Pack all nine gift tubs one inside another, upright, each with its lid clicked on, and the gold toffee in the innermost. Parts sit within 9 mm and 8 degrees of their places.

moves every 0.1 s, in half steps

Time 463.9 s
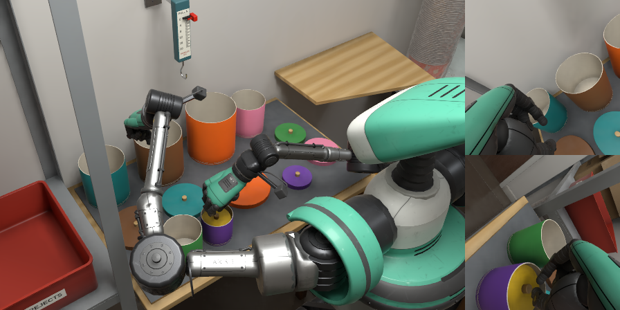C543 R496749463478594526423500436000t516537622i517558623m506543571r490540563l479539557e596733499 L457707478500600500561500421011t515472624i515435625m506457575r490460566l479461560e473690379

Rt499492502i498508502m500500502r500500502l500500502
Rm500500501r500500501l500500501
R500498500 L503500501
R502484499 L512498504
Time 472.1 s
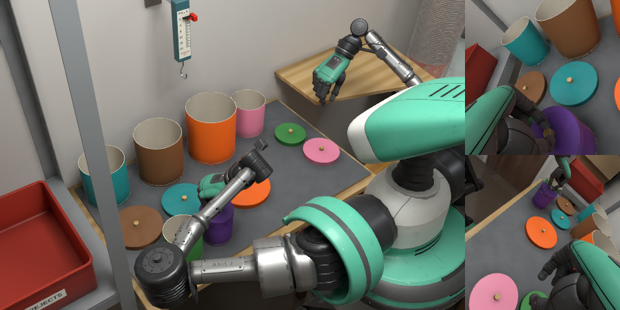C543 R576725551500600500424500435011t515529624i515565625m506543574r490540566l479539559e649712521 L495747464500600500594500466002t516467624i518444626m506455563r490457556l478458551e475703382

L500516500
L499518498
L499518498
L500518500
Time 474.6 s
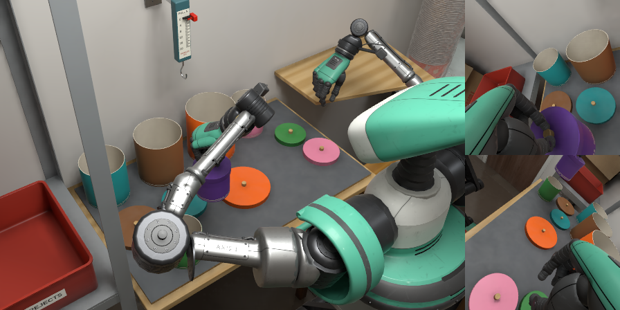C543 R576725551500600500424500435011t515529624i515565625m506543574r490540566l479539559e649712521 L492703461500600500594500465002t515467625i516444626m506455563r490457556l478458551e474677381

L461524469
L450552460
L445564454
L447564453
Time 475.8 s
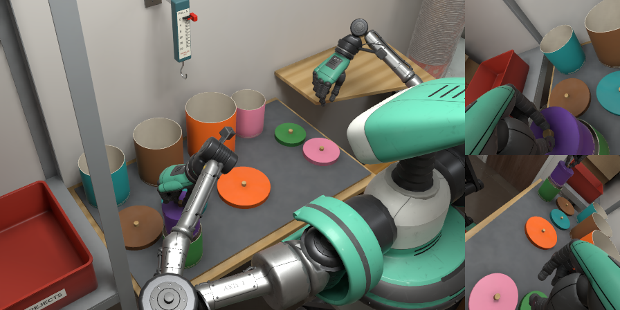C543 R576725551500600500424500435011t515529624i515565625m506543574r490540566l479539559e649712521 L475723447500600500594500466002t515467625i516444626m506455563r490457556l478458551e480687355

hold
hold
L498510501
L499520503
L498526501
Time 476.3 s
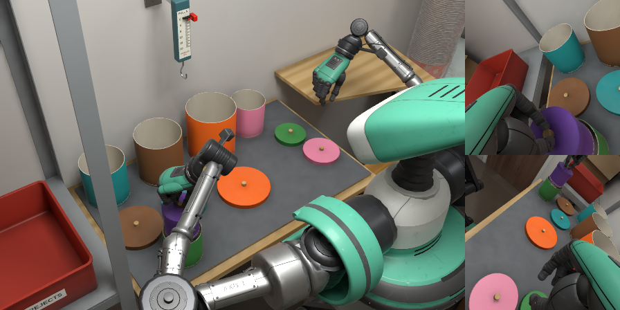C543 R576725551500600500424500435011t515529624i515565625m506543574r490540566l479539559e649712521 L475725447500600500594500466002t515467625i516444626m506455563r490457556l478458551e480687355

L500528500
L502540499
L502554499
L500562500
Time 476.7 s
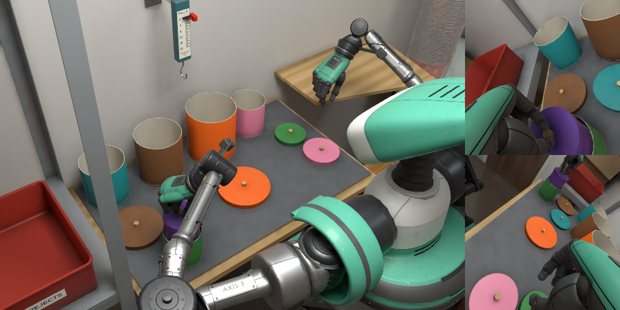C543 R576725551500600500424500435011t515529624i515565625m506543574r490540566l479539559e649712521 L475734447500600500594500466002t515467625i516444626m506455563r490457556l478458551e480689355

L500560500
L502550499
L501538497
L501532497
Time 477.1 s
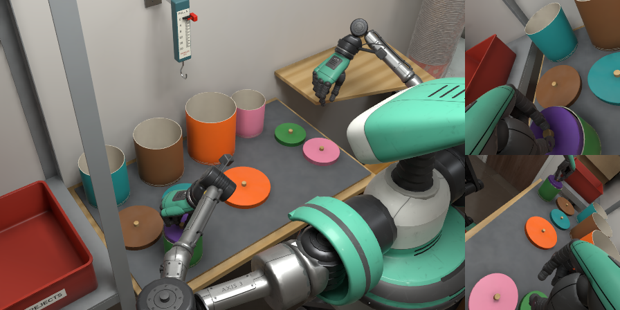C543 R576725551500600500424500435011t515529624i515565625m506543574r490540566l479539559e649712521 L475745447500600500594500465002t515467625i516444626m506455563r490457556l478458551e480691355

L501528497
L501524497
L501518497t501488496i502512495
Lt501496499i501504499
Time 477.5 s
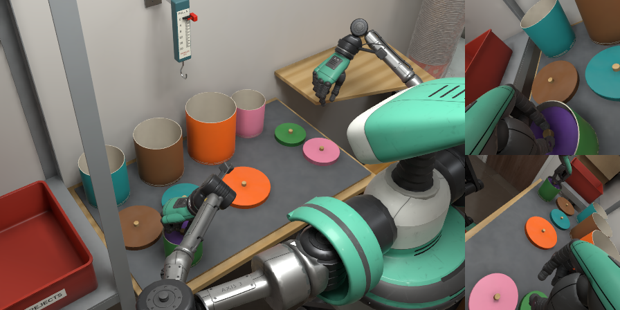C543 R576725551500600500424500436011t515529624i515565625m506543574r490540566l479539559e649712521 L475750447500600500594500466003t515467625i516445626m506455563r490457556l478458551e480692355

Lt500501500i500499500
L499504498t500501500i500498500
Lt500502500i500498500
Lt500502500i499497500
Lt500505500i499491500m500500502r500501501l500501501
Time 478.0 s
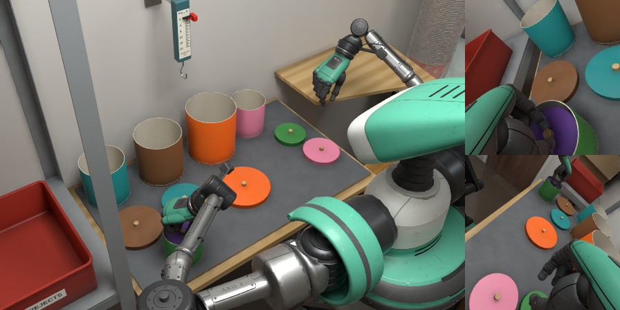C543 R576725551500600500424500435011t515529624i515565625m506543574r490540566l479539559e649712521 L475750447500600501594500466006t515470625i516443625m506455563r490457556l478458551e480692355

Lt500507500i498488500r500501502
Lt500507500i498488500m500501507r500502506l501502505
Lt500506500i499491500m500501504r500501504l501501504
L500502500t500505500i499494500m500502505l501501506
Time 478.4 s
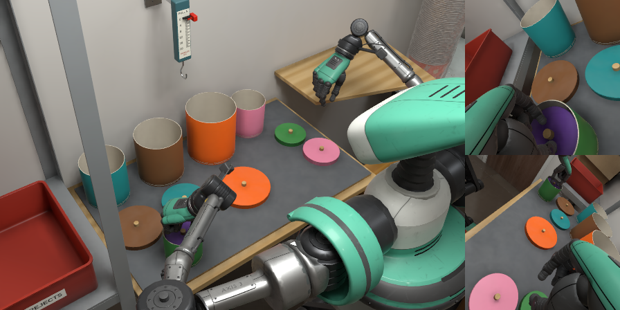C543 R576725551500600500424500435011t515529624i515565625m506543574r490540566l479539559e649712521 L475750447500600500594500466015t515475624i515432625m506456569r490459561l478460555e480692355

L500494500t500498500i500499500m500500506r500501505l501501505
L500484500t501490499i501507499m500500504r500501504l501501503
L500474500t501484497i502514497m500499499r500499500l500499498
L502472499t501485496i502514497m500500497r500500497l501500497
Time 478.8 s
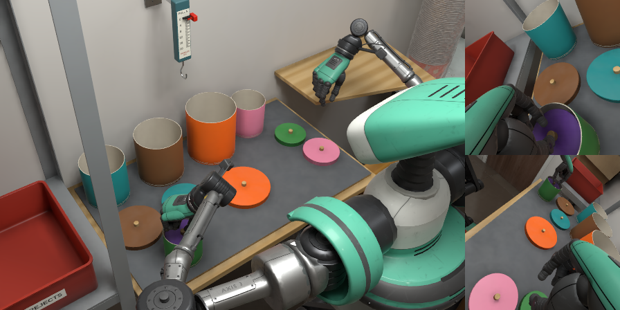C543 R576725551500600500424500435011t515529624i515565625m506543574r490540566l479539559e649712521 L475747447500600500594500466001t516464622i516441623m506457571r490459563l479460557e480691354

L502480499t499505501i499497502m500500502r500500502l500500501
Lm500500502r500501503
Lm500500502r500500502l500500502
Lt500504501m500499502r500500501l500500501
hold
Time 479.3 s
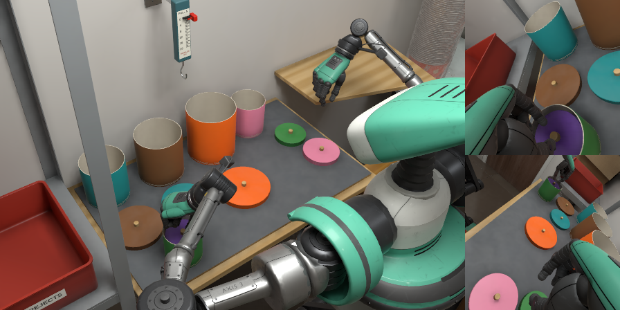C543 R576725551500600500424500435011t515529624i515565625m506543574r490540566l479539559e649712521 L475745447500600500594500466011t515472624i515435626m507457574r490460565l478461559e480691354

Rt500495502i500506502 Lr500500501
Rt500484503i499519503
Rt500470501i499528501
Rt501467498i500527498
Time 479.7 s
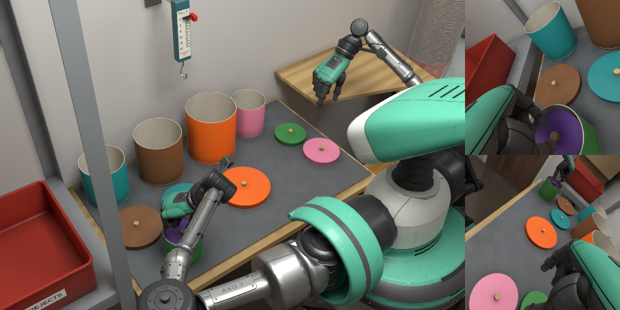C543 R576725551500600500424500435043t515507627i514588628m506543574r490540566l479539559e649712521 L475745447500600500594500466012t515472624i515435626m507456575r490460566l478461559e480691354

Rt501476497i501522496
Rt500486497
Ri501507498
hold
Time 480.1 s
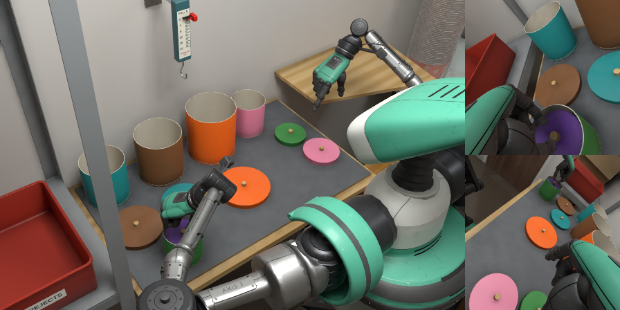C543 R576725551500600500424500435071t515488623i515605624m506543574r490540566l479539559e649712521 L475745447500600500594500466012t515472624i515435626m507456575r490460566l478461559e480691354

R497498499500502500500t500503501i500497501 L500498500
R489496498500506500500t500510501i500492501 L500484500
R477496495498512501500t500499500i500501500 L500464500
R466506493498520501500i500505498 L498438501
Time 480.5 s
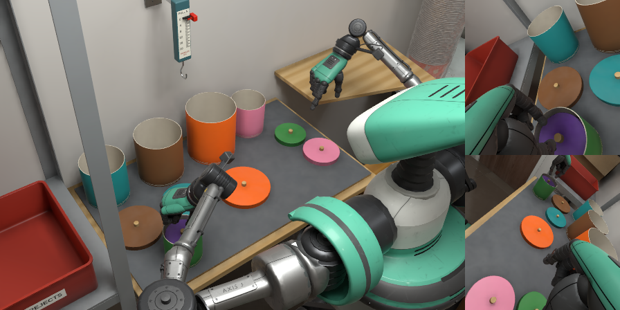C543 R573725551500600500420499440064t515492624i515599626m506543574r490540566l479539559e648712521 L475740447500600500594500466012t515472624i515435626m507456575r490460566l478461559e480691354

R458518494500526500500 L498418501
R454528497501532502500 L496400501
R453530500501536502500 L492392503
R457532505501536502500e501512496 L487388507e493470522
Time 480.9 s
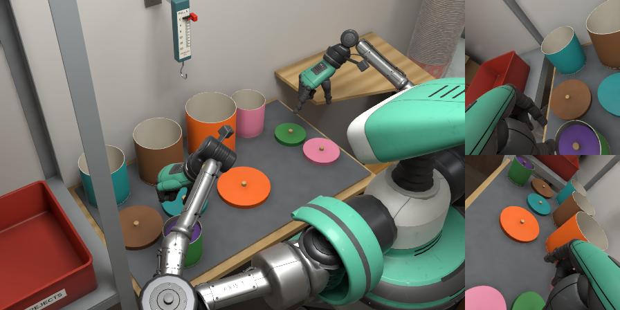C543 R564730550499600499408499461070t515488623i515601625m506543574r490540566l479539559e647715520 L474720447500600500594500466012t515472624i515435626m507456575r490460566l478461559e480687355

R464532511501536502500e502516493 L479390512
R470530517501538502500 L457402522
R474530522501538502500 L438416528
R478528529501536502500 L430426531
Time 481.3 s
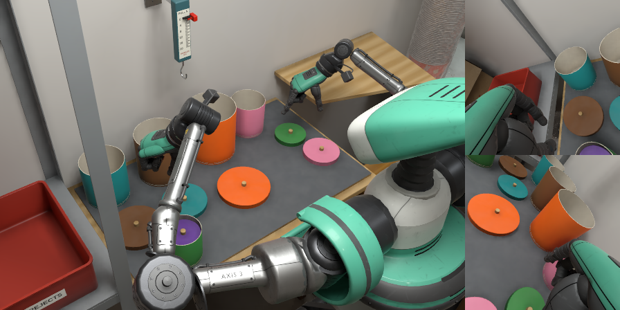C543 R557737554498600500401498486070t515488623i515601625m506543574r490540566l479539559e647718519 L464700452501600500594499465012t515472624i515435626m507456575r490460566l478461559e477681362

R484528531501536502500 L432434530
R489528534501538504500 L447448525
R493526534501538504500 L464464517
R496528531501536502500 L481482507
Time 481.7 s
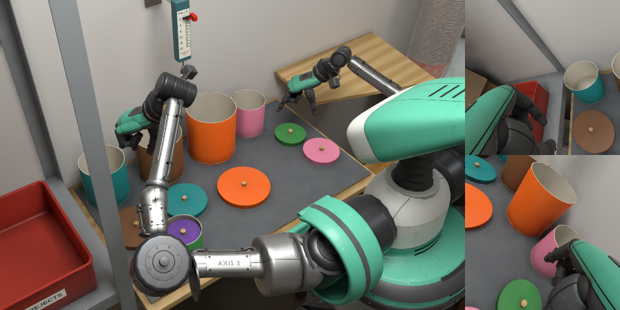C543 R555742562496600500401496513070t515488623i515601625m506543574r490540566l479539559e648720518 L454690456501600500594499465012t515472624i515435626m507456575r490460566l478461559e476678370

R497532529503536501500
R496538525503538501500 L500498500
R499542522503538501500 L500500500501500502500
R500548517503536501500
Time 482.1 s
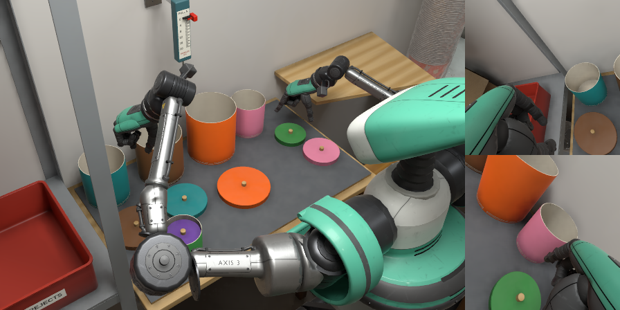C543 R554751567496600502408496539070t515488623i515601625m506543574r490540566l479539559e649723517 L454690456500600500594500465012t515472624i515435626m507456575r490460566l478461559e476678370

R500552513503536501500
R499556509501534502500
R500556506501532502500t500507501i500498500
R501550502502526499500t500513501i500493500
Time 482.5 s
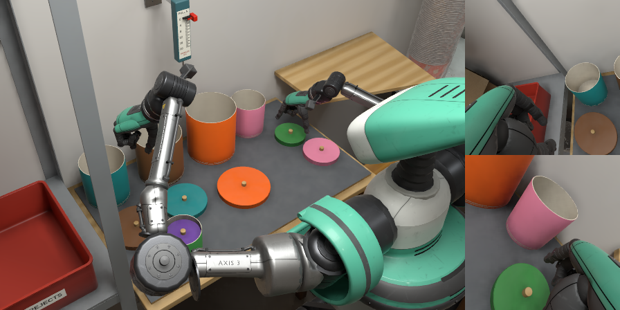C543 R554762569495600503420495560064t515491624i515598626m506543574r490540566l479539559e650727514 L454690456500600500594500465012t515472624i515435626m507456575r490460566l478461559e476678370

R500540500502518499500t500515500i500490500
R500522500t500513495
Rt500512489i500492491
Rt501512484i500489484
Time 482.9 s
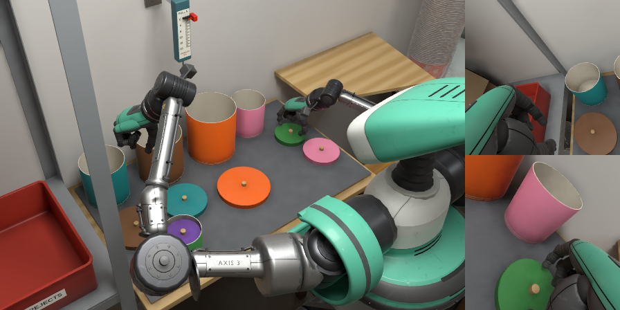C543 R554766569496600503423495564039t516510617i515585622m506543574r490540566l479539559e650729513 L454690456500600500594500465012t515472624i515435626m507456575r490460566l478461559e476678370

Rt501510487i501490483
Rt501511492i501491489
R500500500t500510497i501490496
Rt501510499i501489499
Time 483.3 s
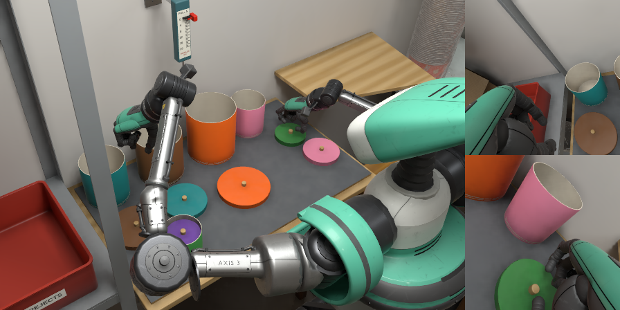C543 R554766569496600503423495564020t517523606i517572607m506543574r490540566l479539559e650729513 L454690456500600500594500465012t515472624i515435626m507456575r490460566l478461559e476678370

Rt500499500i500499500
Rt500501499i500499499m500500498r500501498l500501499
Rt500498500i501497500m500501500r499500500l500501500
Rt500502500i500496501m500500501
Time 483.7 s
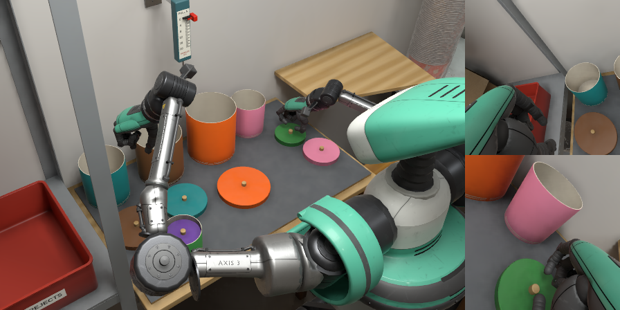C543 R554767569496600503423495564017t517524606i517568607m506544573r490540565l478539559e650729513 L454690456500600500594500465012t515472624i515435626m507456575r490460566l478461559e476678370

Rt500504501i500497501m500500501r500500501l500500501
Rt500502500i500499500
R500500500t501505498i501496498m500500497r500500498l501500498
R503510501t500502500i500499500m499500500r500500501l501500500
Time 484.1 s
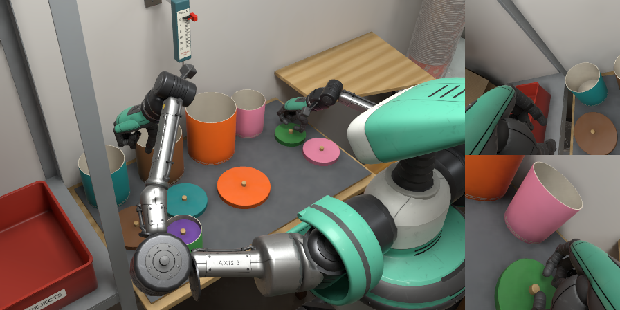C543 R554767569496600503423495564011t517528606i518565607m506543573r490540565l479539559e650730513 L454690456500600500594500465012t515472624i515435626m507456575r490460566l478461559e476678370

R503520501t500502499i500497499m500500499r500500499
R503526501t500499501i500501501m500500502r500500501
R500524500
R500518500t500499501
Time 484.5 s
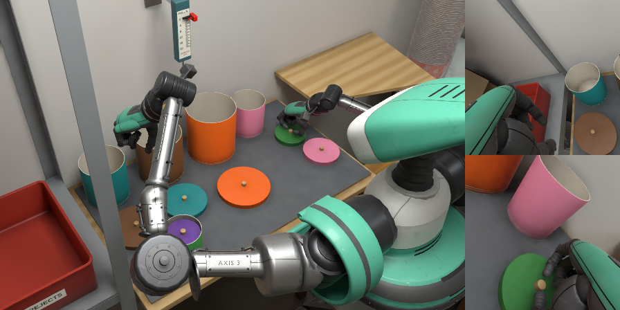C543 R554772569496600503423495564011t517528606i518565608m506543574r490540566l479539559e650731512 L454690456500600500594500465012t515472624i515435626m507456575r490460566l478461559e476678370

R500512500
R500506500
hold
Rt500503500i500497500
Rt500505500i500495500
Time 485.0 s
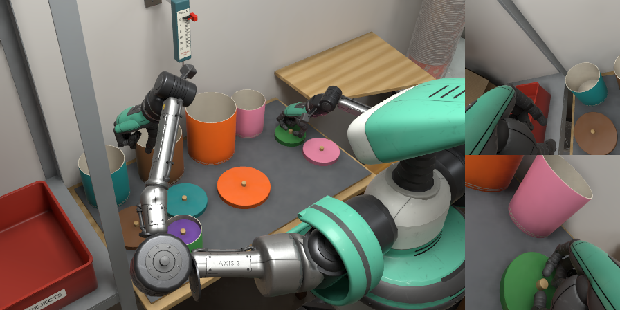C543 R555773569496600503423495564010t517529606i518565608m506543574r490540566l479539560e649731511 L454690456500600500594500465012t515472624i515435626m507456575r490460566l478461559e476678370

hold
Ri501495500
Ri501495500
Rt501497500i501495500
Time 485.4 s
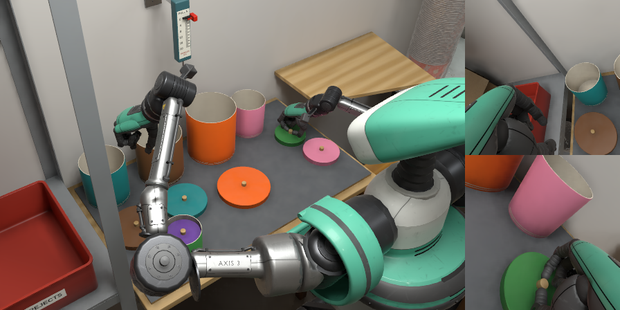C543 R555773569496600503423495564004t517533606i519559608m506543574r490540566l479539560e650731511 L454690456500600500594500465012t515472624i515435626m507456575r490460566l478461559e476678370

Rt501498500i500499500
Rt501503499i500497498m500500499r500500499l500500499
Rt501508497i501494496m500500497r500500497l500500497
Rt501510496i501492495
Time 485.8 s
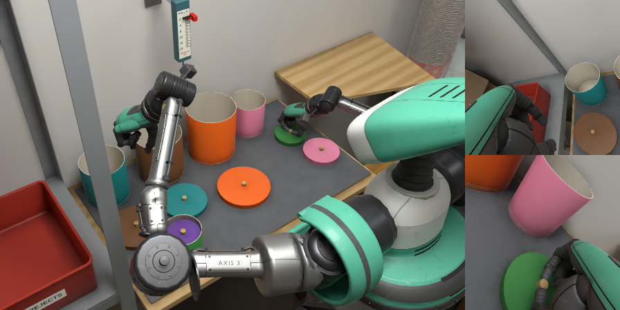C543 R554773569496600503423495564003t518533605i519557607m506543573r490540565l479539558e649731511 L454690456500600500594500465012t515472624i515435626m507456575r490460566l478461559e476678370

R500498500m500500497r500500497
R500486500t501509496i502490495m500500497r500500497l501501498
R499468498m500500497l501501498
R491446486500496500500m500500497r500500497l501501498
